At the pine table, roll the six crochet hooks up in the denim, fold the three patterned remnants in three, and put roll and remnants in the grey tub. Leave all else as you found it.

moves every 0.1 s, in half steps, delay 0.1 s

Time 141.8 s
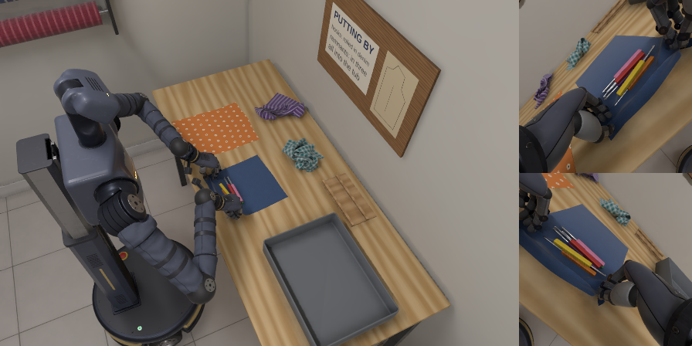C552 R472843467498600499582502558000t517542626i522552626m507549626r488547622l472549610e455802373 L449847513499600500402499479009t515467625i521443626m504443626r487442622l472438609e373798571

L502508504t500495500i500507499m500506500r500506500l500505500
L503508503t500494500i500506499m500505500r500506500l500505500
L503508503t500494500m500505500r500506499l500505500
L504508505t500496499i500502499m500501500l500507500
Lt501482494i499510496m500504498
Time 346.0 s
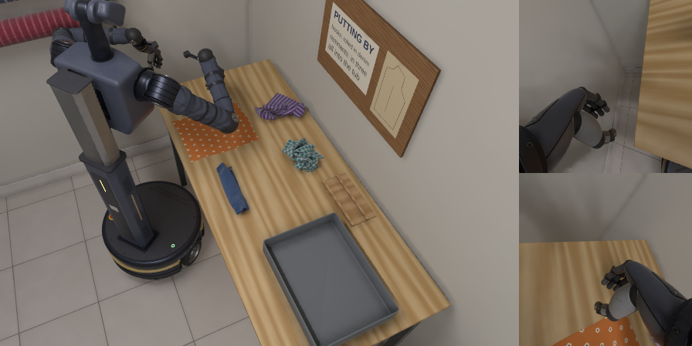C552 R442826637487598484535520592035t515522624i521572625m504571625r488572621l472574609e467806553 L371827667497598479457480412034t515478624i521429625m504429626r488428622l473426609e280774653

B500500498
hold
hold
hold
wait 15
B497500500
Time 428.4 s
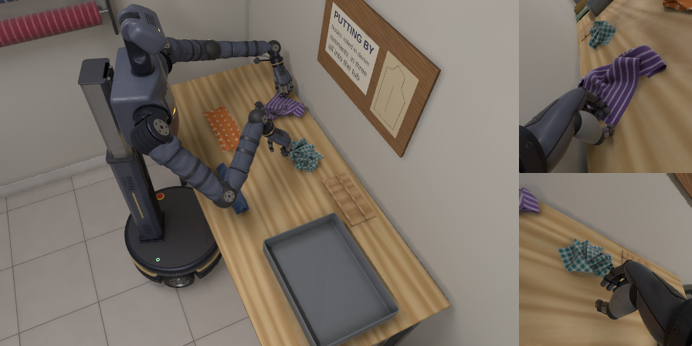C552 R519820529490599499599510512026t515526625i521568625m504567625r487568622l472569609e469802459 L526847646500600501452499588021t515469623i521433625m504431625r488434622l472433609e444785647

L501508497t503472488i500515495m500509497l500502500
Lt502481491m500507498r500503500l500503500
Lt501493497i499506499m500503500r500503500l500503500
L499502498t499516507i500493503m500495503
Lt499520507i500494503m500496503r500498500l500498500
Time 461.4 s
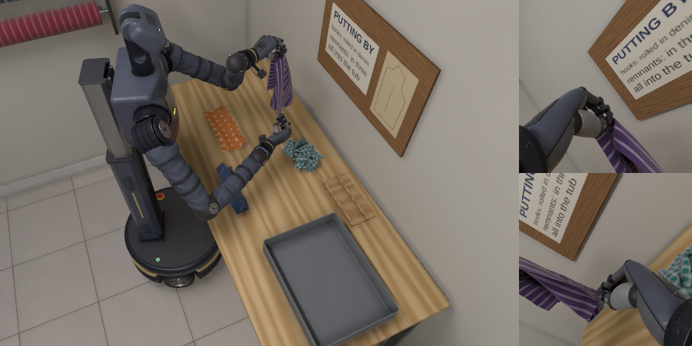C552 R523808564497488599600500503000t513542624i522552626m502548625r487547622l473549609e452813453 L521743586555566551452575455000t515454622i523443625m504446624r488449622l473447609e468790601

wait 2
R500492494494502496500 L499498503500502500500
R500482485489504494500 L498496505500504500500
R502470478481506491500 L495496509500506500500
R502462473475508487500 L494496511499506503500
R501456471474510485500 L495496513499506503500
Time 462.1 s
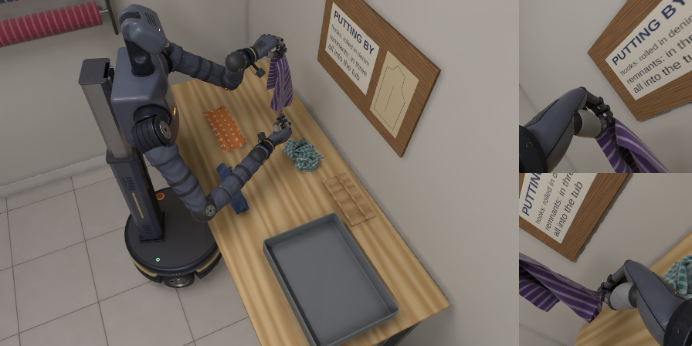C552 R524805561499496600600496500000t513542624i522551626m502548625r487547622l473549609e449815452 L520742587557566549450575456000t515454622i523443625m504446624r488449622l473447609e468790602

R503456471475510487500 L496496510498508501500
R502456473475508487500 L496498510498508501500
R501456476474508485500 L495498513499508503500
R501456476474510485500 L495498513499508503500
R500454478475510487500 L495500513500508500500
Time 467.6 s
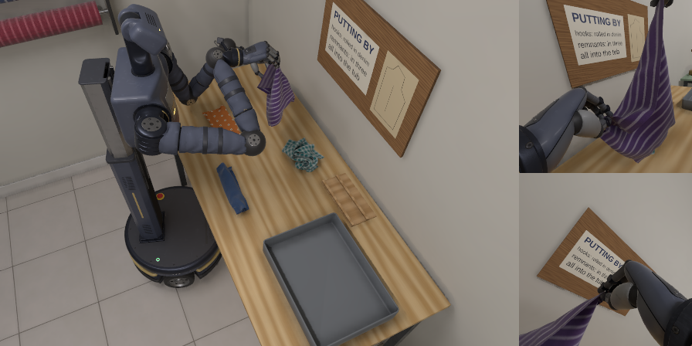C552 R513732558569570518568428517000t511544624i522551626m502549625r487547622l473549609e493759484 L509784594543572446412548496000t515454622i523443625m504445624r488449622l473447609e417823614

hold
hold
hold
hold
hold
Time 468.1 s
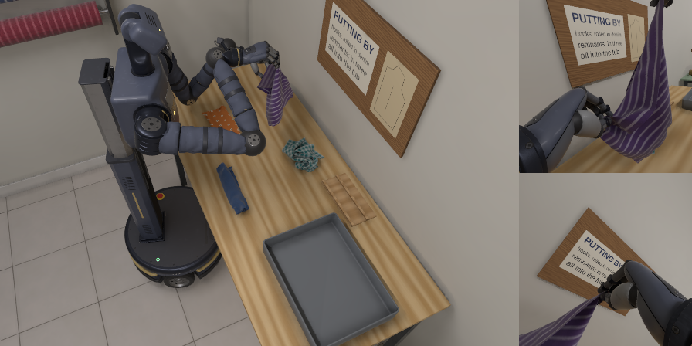C552 R513732558569570518568428517000t511544624i522551626m502549625r487547622l473549609e493759484 L509784594543572446412548496000t515454622i523443625m504445624r488449622l473447609e417823614

hold
hold
hold
hold
hold
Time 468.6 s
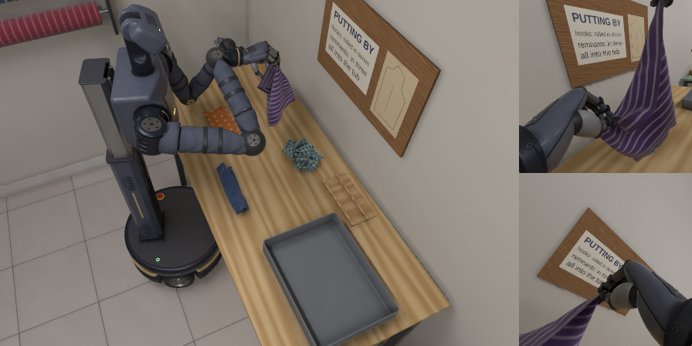C552 R513732558569570518568428517000t511544624i522551626m502549625r487547622l473549609e493759484 L509784594543572446412548496000t515454622i523443625m504445624r488449622l473447609e417823614

hold
hold
hold
hold
hold
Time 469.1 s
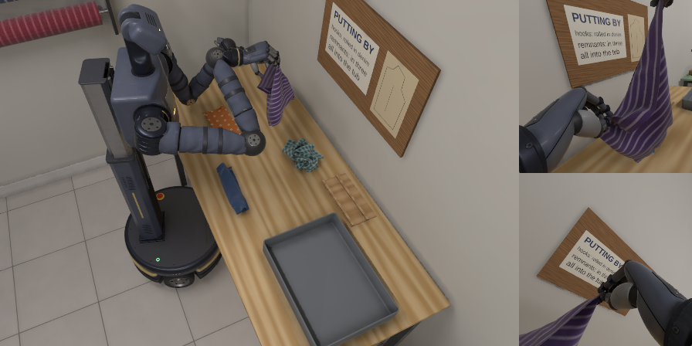C552 R513732558569570518568428517000t511544624i522551626m502549625r487547622l473549609e493759484 L509784594543572446412548496000t515454622i523443625m504445624r488449622l473447609e417823614

hold
hold
hold
hold
hold
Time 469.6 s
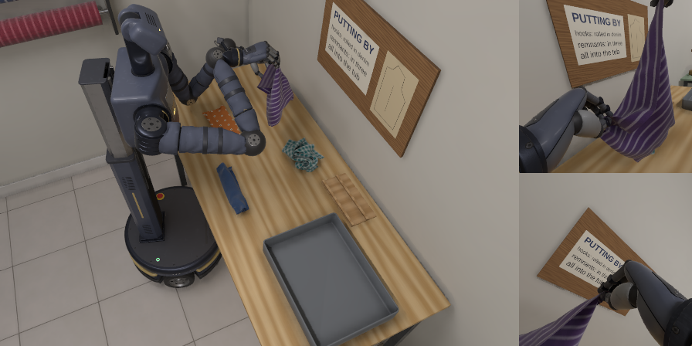C552 R513732558569570518568428517000t511544624i522551626m502549625r487547622l473549609e493759484 L509784594543572446413548496000t515454622i523443625m504445624r488449622l473447609e417823614

hold
hold
hold
hold
hold
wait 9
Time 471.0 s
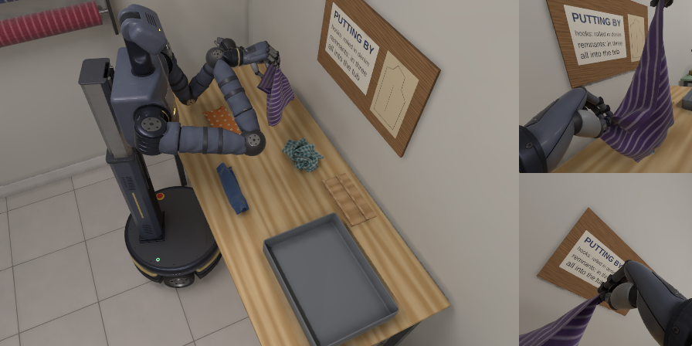C552 R513732558569570518568428517000t511544624i522551626m502549625r487547622l473549609e493759484 L509784594543572446413548496000t515454622i523443625m504445624r488449622l473447609e417823614

hold
hold
hold
hold
hold
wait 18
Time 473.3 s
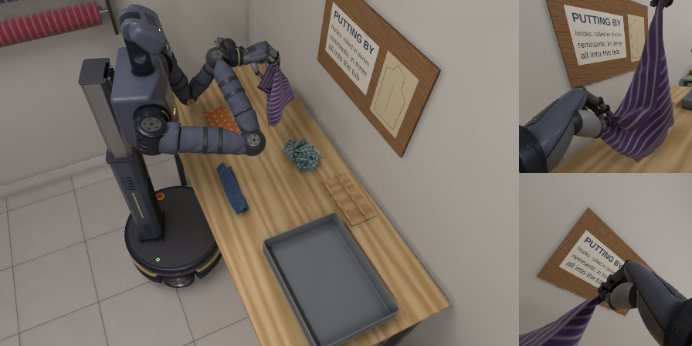C552 R513732558569570518568428517000t511544623i522551626m502549625r487547622l473549609e493759484 L509784594543572446412548496000t515454622i523443625m504445624r488449622l473447609e417823614

hold
hold
hold
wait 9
Lt504475486i496519492
Lt503486493i497510496m500500499r499494501l498494501
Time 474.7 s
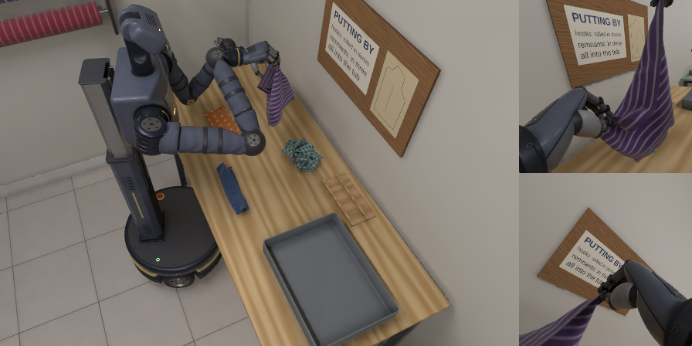C552 R513732558569570518568428517000t511544623i522551626m502549625r487547622l473549609e493759484 L509784594543572446413548496000t515454622i523443625m504445624r488449622l473447609e417823614

L500498500t501510501i499494500m500488501r500485501l498483501
Lt502527503i501483500m500480501r500481500l499480500
Lt502530503i500481500m500481501r501481499
Lt500521501m500490500r500488499l501490499
Lt500508500i500496500l501494499
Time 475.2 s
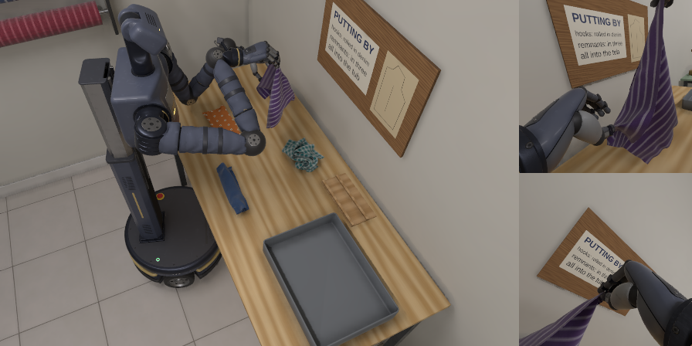C552 R513732558569570518568428517000t511544623i522551626m502549625r487547622l473549609e493759484 L509784594543572446412548496033t515476624i521428626m504427625r487429622l471427610e417823614

Lt500501500
hold
hold
hold
L500498500
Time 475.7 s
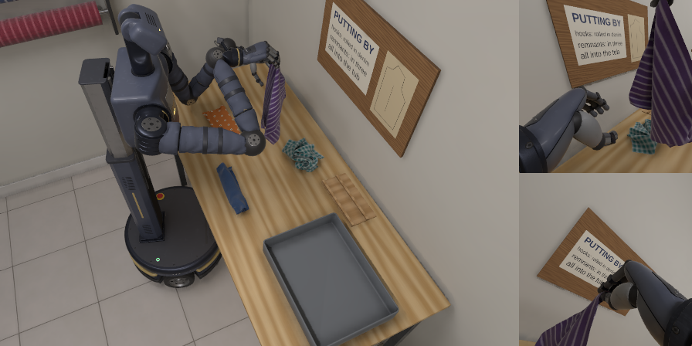C552 R513732558569570518568428517000t511544623i522551626m502549625r487547622l473549609e493759484 L509784594543572446413548496044t515483624i521424626m504424625r487423622l472421609e417823614

L499496503
hold
L497496503
L498496505
L498496505
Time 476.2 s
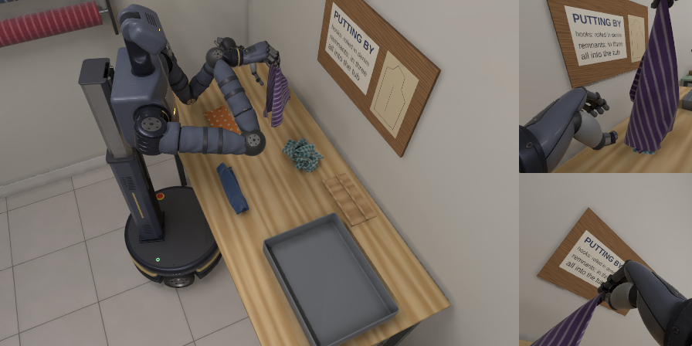C552 R513732558569570518568428517000t511544623i522551626m502549625r487547622l473549609e493759484 L508783595543572446412548496044t515483624i521424626m504424625r487423622l472421609e418823614

L497498508496500502500
L496498510490498502500
L490500522481496506500
L485500532474494506500
L483500533471492508500
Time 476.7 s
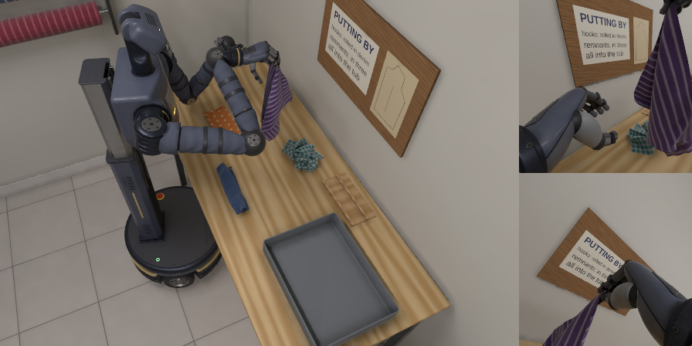C552 R513732558569570518568428517000t511544623i522551626m502549625r487547622l473549609e493759484 L507782598542569441412546491044t515483624i521424626m504424625r487423622l472421609e417823615

L484502528469492509500
L487502516469492509500e478506490
L491506504469492509500e470506495
L493508499470492506500e469508489
L490512498470492506500e467508488
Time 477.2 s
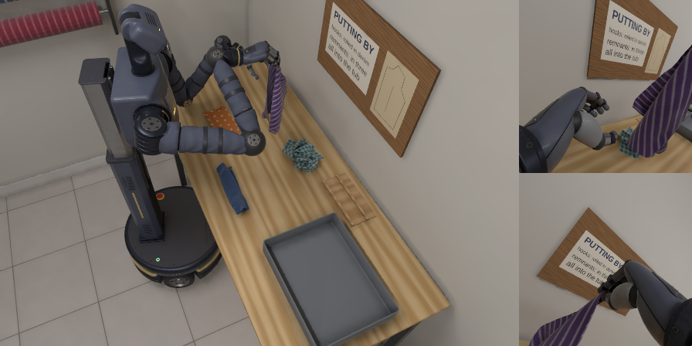C552 R513732558569570518568428517000t511544623i522551626m502549625r487547622l473549609e493759484 L503783603542553427410534472044t515483624i521424626m504424625r487423622l472421609e411825612

R500500500 L490514496471492508500e458506492
L488518496469492509500e453504496
L487522495469492509500e449504493
L486524493470492506500e449502491
L486524493470492506500e446500490
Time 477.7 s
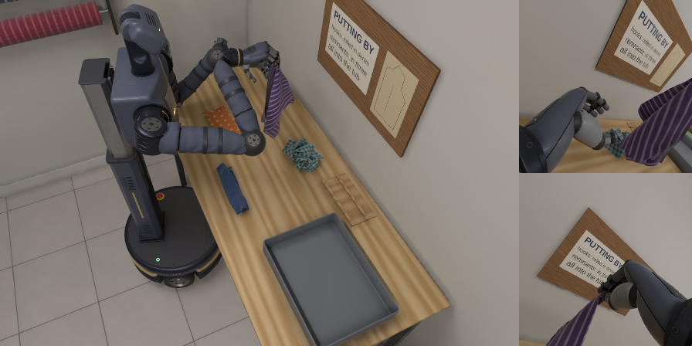C552 R513732558569570518568428517000t511544623i522551626m502549625r487547622l473549609e493759484 L501786602545534417411517458044t515483624i521424626m504424625r487423622l472421609e399826610

L486526493471494508500e448498489
L488522492476494506500e457496490
L492518492483496505500e468498492
L496510495490498502500e483500496
hold
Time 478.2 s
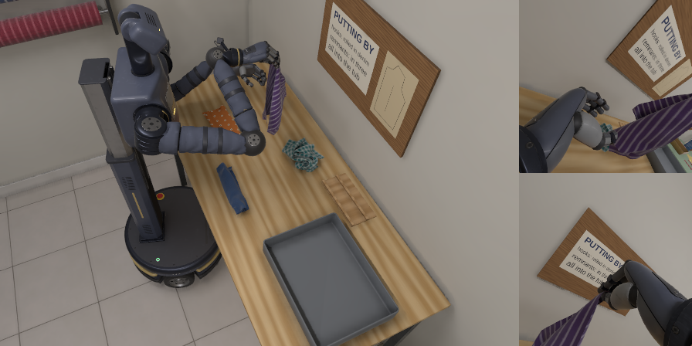C552 R513732558569570518568428517000t511544623i522551626m502549625r487547622l473549609e493759484 L498792600549516414413501451044t515483624i521424626m504424625r487423622l472421609e387826607

hold
hold
hold
hold
hold
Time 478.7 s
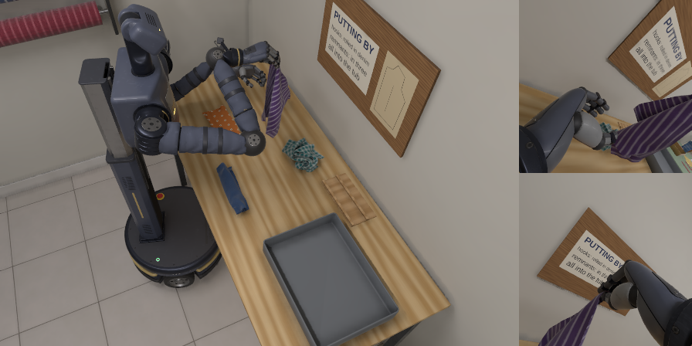C552 R513732558569570518568428517000t511544623i522551626m502549625r487547622l473549609e493759484 L498792600549515414413500450044t515483624i521424626m504424625r487423622l472421609e386826607

hold
hold
hold
hold
hold
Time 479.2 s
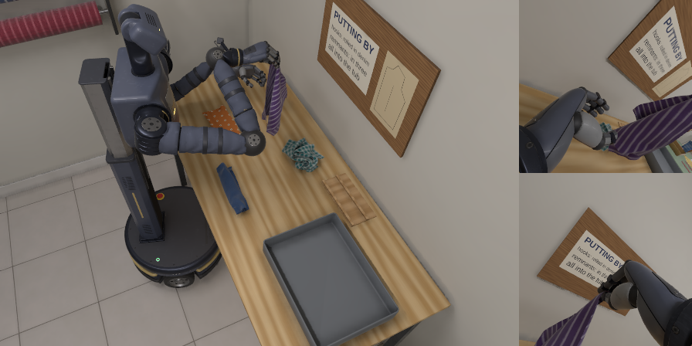C552 R513732558569570518568428517000t511544623i522551626m502549625r487547622l473549609e493759484 L498792600549515414413500450044t515483624i521424626m504424625r487423622l472421609e386826607

hold
hold
hold
hold
hold
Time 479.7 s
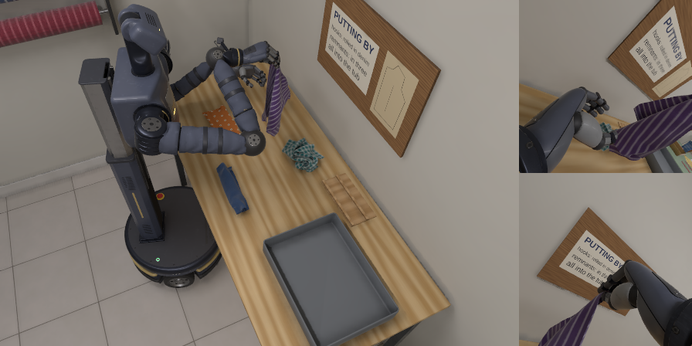C552 R513732558569570518568428517000t511544623i522551626m502549625r487547622l473549609e493759484 L498792600549515414413500450044t515483624i521424626m504424625r487423622l472421609e386826607

hold
hold
hold
hold
hold
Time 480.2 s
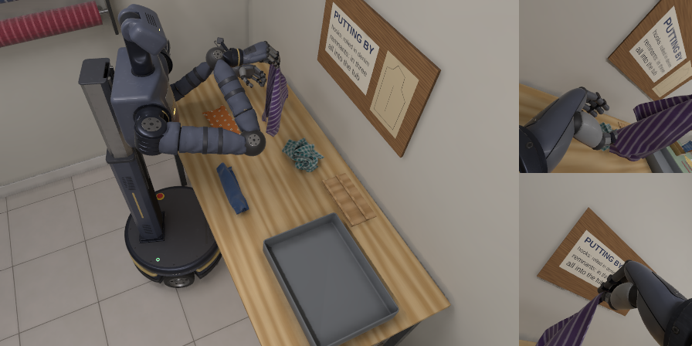C552 R513732558569570518568428517000t511544623i522551626m502549625r487547622l473549609e493759484 L498792600549515414413500450044t515483624i521424626m504424625r487423622l472421609e386826607

hold
hold
hold
hold
hold
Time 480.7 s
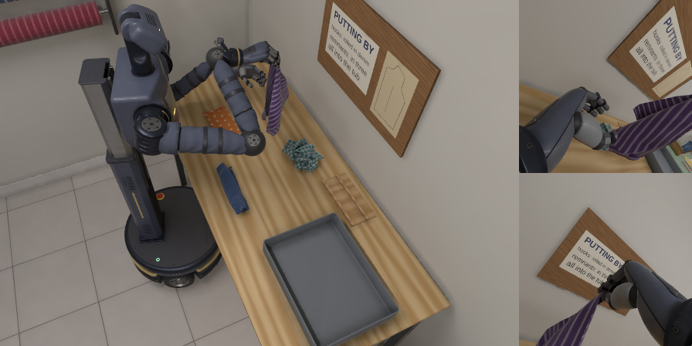C552 R513732558569570518568428517000t511544623i522551626m502549625r487547622l473549609e493759484 L498792600549515414413500450044t515483624i521424626m504424625r487423622l472421609e386826607

hold
hold
R499500498497496499500e502496488
R499500498499490498500e501492476
R498500496500484500500
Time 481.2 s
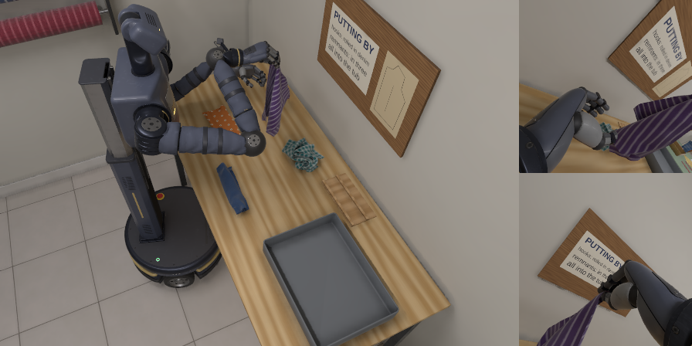C552 R513732558569569520566428519000t511544623i522551626m502549625r487547622l473549609e494758481 L498792600549515414413500450044t515483624i521424626m504424625r487423622l472421609e386826607

R498500496501480502500
R498500496500480500500
R499498498500480500500
R499500498500478500500
R498500496500478500500
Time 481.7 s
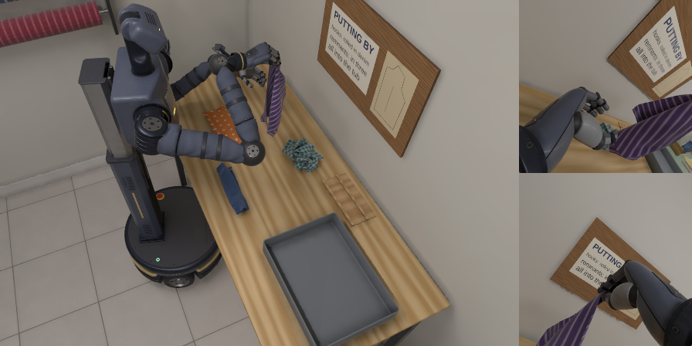C552 R513732558565570531563428530000t511544623i522551626m502549626r487547622l473549609e493761475 L498792600549515414413500450044t515483624i521424626m504424625r487423622l472421609e386825607

R500500496500478500500
R500500496500478500500
R499500498500478500500
R499500498502478499500
R501498497502478499500
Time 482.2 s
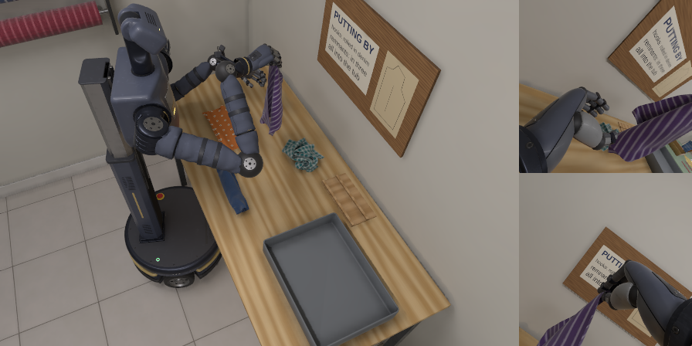C552 R512732558557570544555428543000t511544623i522551626m502549626r487547622l473549609e491765466 L498792600549515414413500450044t515483624i521424626m504424625r487423622l472421609e386825607

R500500496500480500500
R500500496500480500500
R499500498500478500500
R499500498500478500500
R501500497500478500500
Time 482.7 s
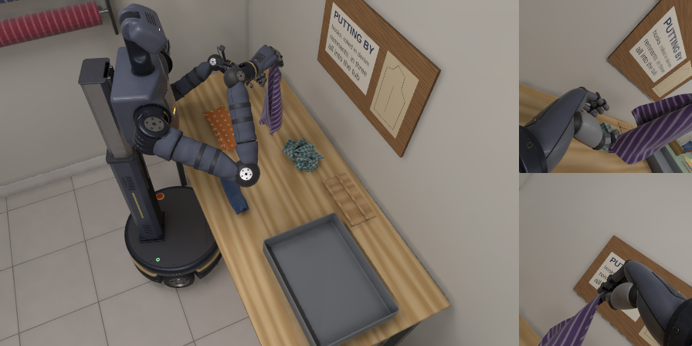C552 R512732557547569554545428553000t511544623i522551626m502549626r487547622l473549609e489768458 L498792600549515414413500450044t515483624i521424626m504424625r487423622l472421609e386825607

R501500497501478502500
R499500498501478502500
R499500498500478500500
R501500497500478500500
R501500497500480500500
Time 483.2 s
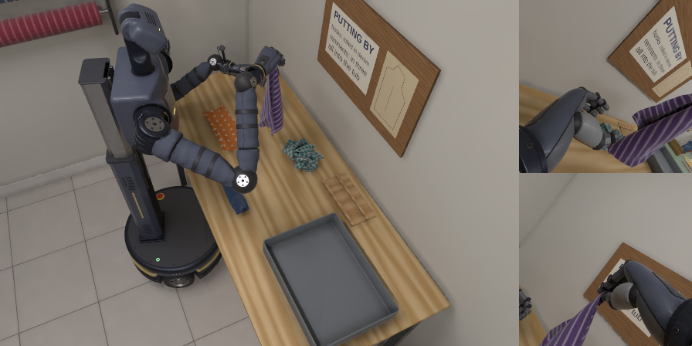C552 R511732557535570563534428561000t510545623i522550626m502550626r487547622l473549609e487769452 L498792600549515414413500450044t515483624i521424626m504424625r487423622l472421609e386825607

R501500497500480500500
R499500498500478500500
R500500500500478500500
R502498499502484499500
R501498497502488499500
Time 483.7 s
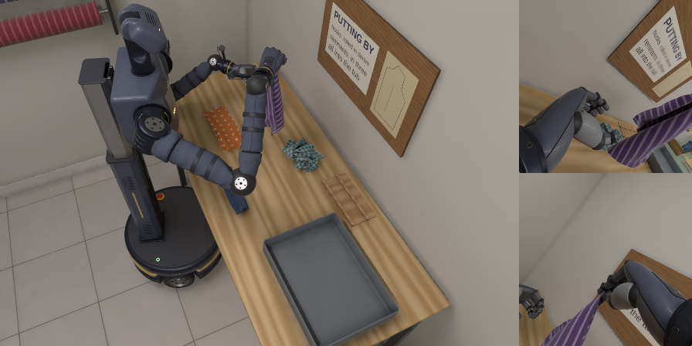C552 R511732557522570568521428566000t510546623i522549625m501550626r487547622l473549609e486769449 L498792600549515414413500450044t515483624i521424626m504424625r487423622l472421609e386825607

hold
hold
hold
hold
hold
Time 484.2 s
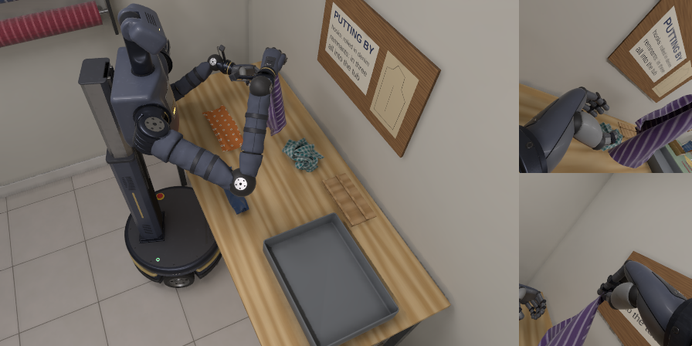C552 R511732557520569569519428567000t510546623i521547625m501551626r487547622l473549609e485769449 L498792600549515414413500450044t515483624i521424626m504424625r487423622l472421609e386825607

hold
hold
hold
hold
hold
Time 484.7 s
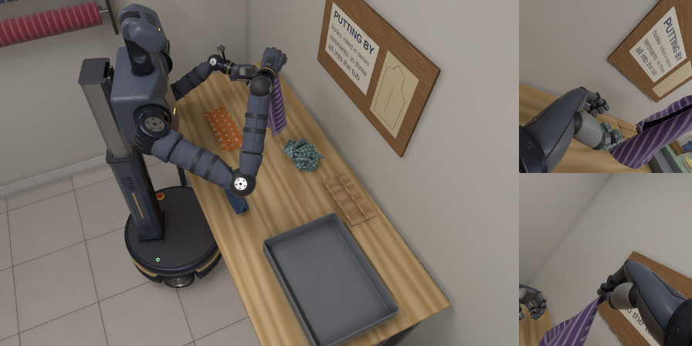C552 R511732557520569569519428567000t510546623i521547625m501551626r487547622l473549609e485769449 L498792600549515414413500450044t515483624i521424626m504424625r487423622l472421609e386825607

hold
hold
hold
hold
hold
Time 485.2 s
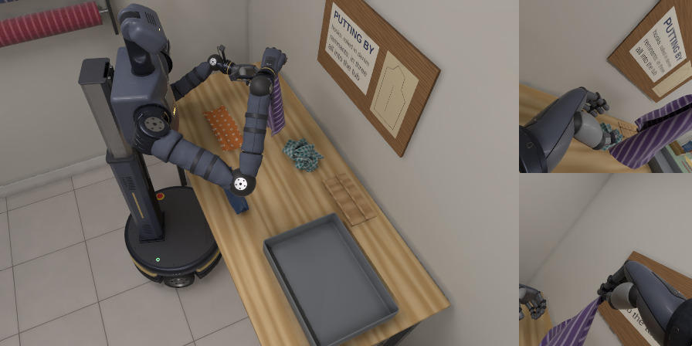C552 R511732557520569569519428567000t510546623i521547625m501551626r487547622l473549609e485769449 L498792600549515414413500450044t515483624i521424626m504424625r487423622l472421609e386825607

hold
hold
hold
hold
hold
hold
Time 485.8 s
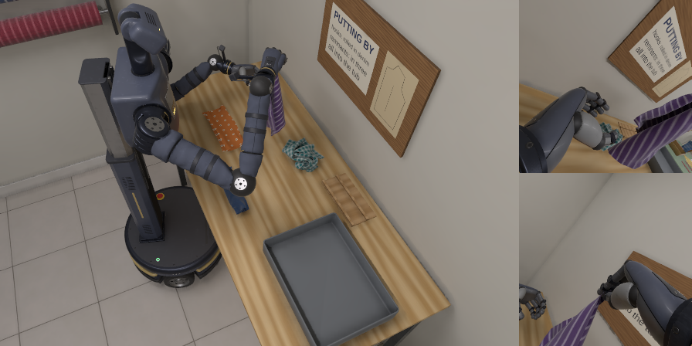C552 R511732557520569569519428567000t510546623i521547625m501551626r487547622l473549609e485769449 L498792600549515414413500450044t515483624i521424626m504424625r487423622l472421609e386825607

hold
hold
hold
hold
hold
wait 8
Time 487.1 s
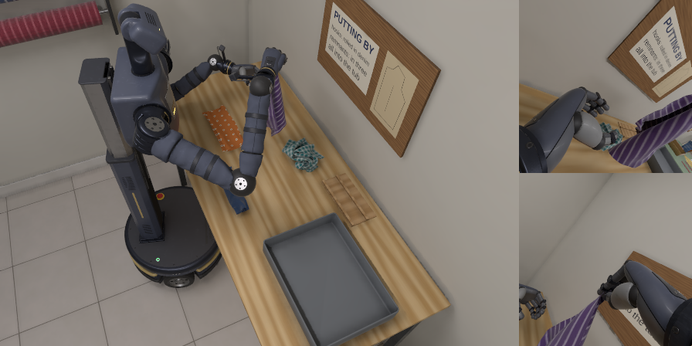C552 R511732557520569569519428567000t510546623i521547625m501551626r487547622l473549609e485769449 L498792600549515414413500450044t515483624i521424626m504424625r487423622l472421609e386825607

hold
hold
hold
hold
hold
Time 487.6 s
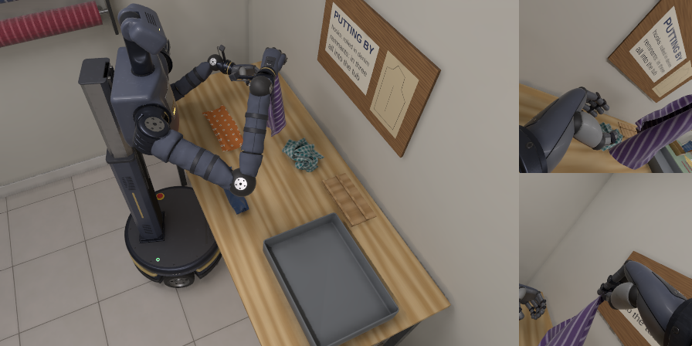C552 R511732557520569569519428567000t510546623i521547625m501551626r487547622l473549609e485769449 L498792600549515414413500450044t515483624i521424626m504424625r487423622l472421609e386825607

hold
hold
hold
hold
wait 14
L507494491500504500500t500499500i500501500r500503500l500503500
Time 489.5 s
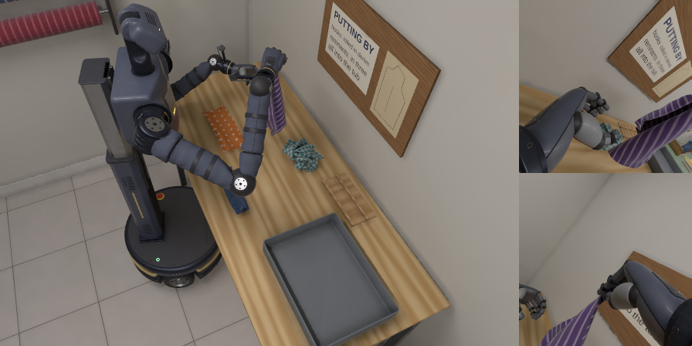C552 R511732557520569569519428567000t510546623i521547625m501551626r487547622l473549609e485769449 L498792600549515414413500450044t515483624i521424626m504424625r487423622l472421609e386825607

L516486480498510501500t500493499i500504499m500502499
L525480472497518499500t500497500i500503500m500503500
L532476467497522499500t500494499i500503500m500502500
L530476463497524499500t499501500i500500501
L527478465497524499500i500499500
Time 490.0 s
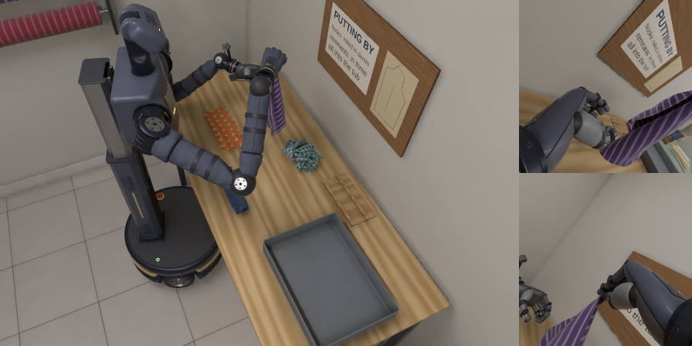C552 R511732557520569569519428567000t510546623i521547625m501551626r487547622l473549609e485769449 L502788594538513409408500461036t516478624i521427625m504426625r487426622l472424609e395825612

L523484467497524499500i500499500
L519490468496520500500
L515496470497514499500
L513498469
L509500470
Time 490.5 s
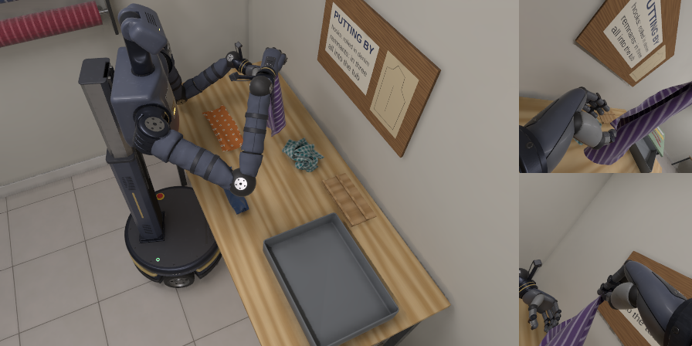C552 R511732557520569569519428567000t510546623i521547625m501551626r487547622l473549609e485769449 L508784584520510403402500480038t515479624i521427626m504426625r487426622l472424609e407824615

L506500474
L504502474e507508480
Re500496496 L503502475
L501504482
R500500500 L499504487
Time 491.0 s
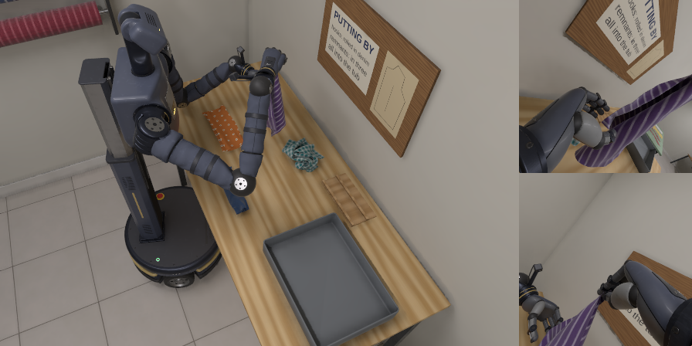C552 R511732557520569569519428567000t510546623i521547625m501551626r487547622l473549609e485769449 L509785577520510402402500480038t515479624i521427626m504426625r487426622l472424609e409825611

hold
hold
hold
hold
Lt500496501i500505500m500504501r500505500l500506500
hold
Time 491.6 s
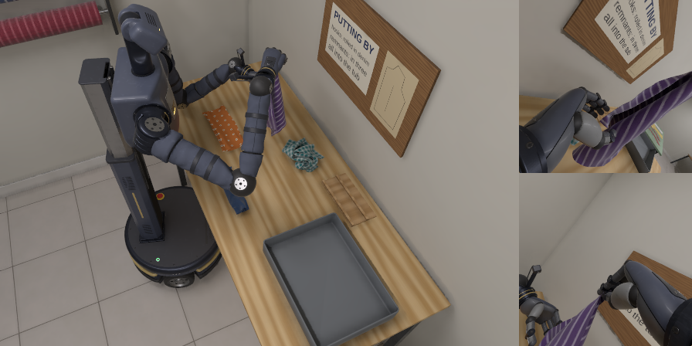C552 R511732557520569569519428567000t510546623i521547625m501551626r487547622l473549609e485769449 L509785575520510403402500480037t515479624i521427626m504426625r487426622l472425609e409825610

Lt500496500i500506500m500505500r500505500l501506500
Lt500494500i500506500m500506500r500505500l501505500
Li500506500m500506500r500505500l500505500
Lt500495500i500506500m500506500r500505500l500504500
Lt500495500i500506500m500506500r500505500l500505500
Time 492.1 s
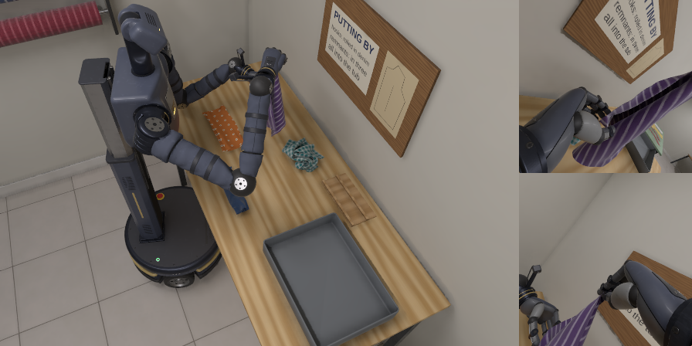C552 R511732557520569569519428567000t510546623i521547625m501551626r487547622l473549609e485769449 L509785575520510403402500480020t515471625i521437626m504435626r487435622l472434609e409825610

Lt500495500i500506500m500506500r500505500l500505500
Lt500495500i500506500m500506500r500506500l500504500
Lt500495500i500506500m500506500r500506500l500504500
Lt500494500i500506500m500506500r500506500l500505500
Lt500494499i500507499m500506499r500506500
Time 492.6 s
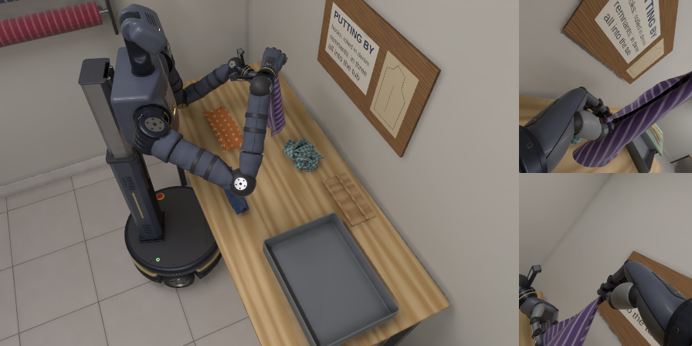C552 R511732557520569569519428567000t510546623i521547625m501551626r487547622l473549609e485769449 L509785575520510403402500480003t515464625i521446626m504445626r487444622l472441609e409825610

Lt500494499i500507498m500506499r500506500l500505500
Lt500493499m500506499r500506500l500505500
Lt501491497i499506498m500503498l500506500
Lt502477491i498513495m500507496
Lt504465483i497521491m501510494
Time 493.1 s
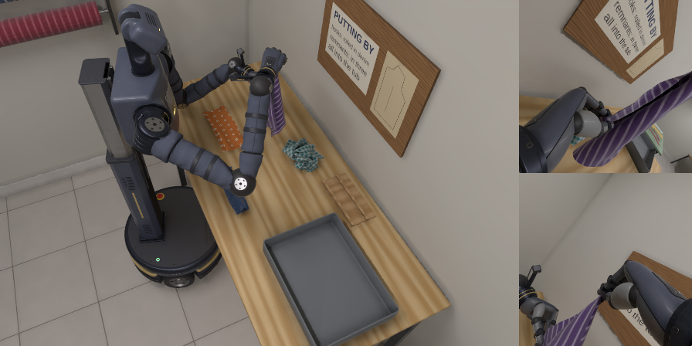C552 R511732557520569569519428567000t510546623i521547625m501551626r487547622l473549609e485769449 L509785575520510403402500480000t515462625i522449626m504448626r487452622l472450609e409825610

Lt505462481i497522490m501511494
hold
Lm501512494
hold
hold
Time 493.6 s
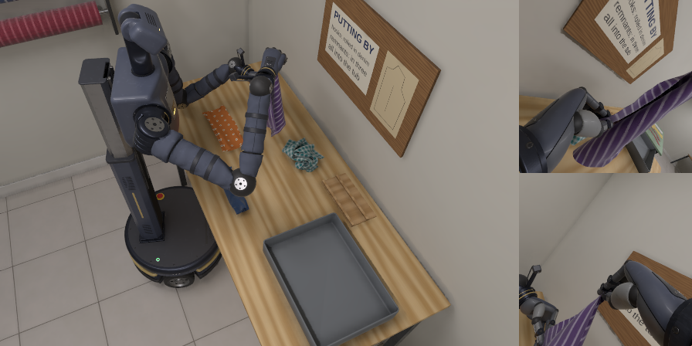C552 R511732557520569569519428567000t510546623i521547625m501551626r487547622l473549609e485769449 L509785575520510403402500480000t515459625i521451625m502451625r487453622l472451609e409825610

Lt505465481
hold
hold
hold
hold
hold
hold
hold
hold
hold
hold
hold
hold
hold
hold
hold
hold
hold
hold
hold
hold
hold
hold
hold
hold
hold
hold
Li497522489
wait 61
R501500491499498498500 L497496499504500500500
R501500482500498496500 L495490498511498500500
R503502471501498493500 L491482495518498497500
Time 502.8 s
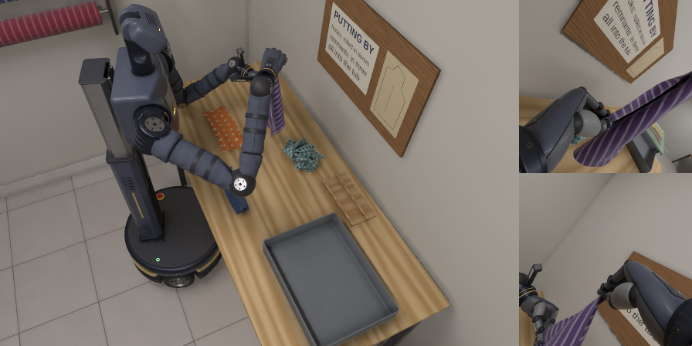C552 R512732555520569569517428567000t510547623i521547625m501551626r487547622l473549609e485769447 L509784575520514403402501480000t514457624i521450626m502453624r487453622l472451609e409825611

R502502464502496490500 L488478492523498497500
R503500462504494488500 L487478490525498498500
R503502462504494488500 L489478489527498497500
R503502462502496488500 L490478491526498495500
R504504464502496488500 L490476491524498496500
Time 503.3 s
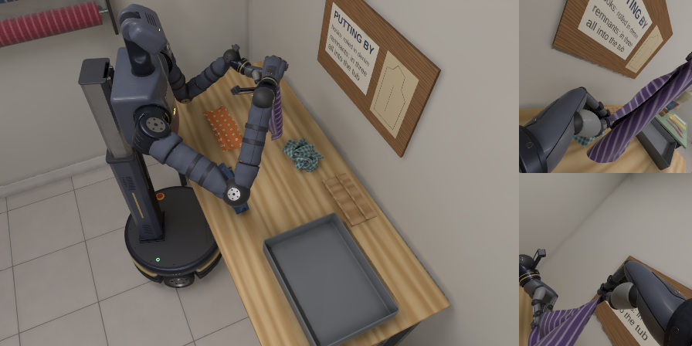C552 R513732546524565572508425566000t510547623i521547625m501551627r487547622l473549609e481772441 L506780573523533409403508479000t514457624i521450626m502453624r487453622l472451609e413823617

R504506464502494488500 L489476489525498498500
R504508464502494488500 L489476489527498497500
R504508464502496488500 L489476489526498495500
R503508466502496488500m504487493 L488478488524498496500
R503510466502496488500 L490478487525498498500
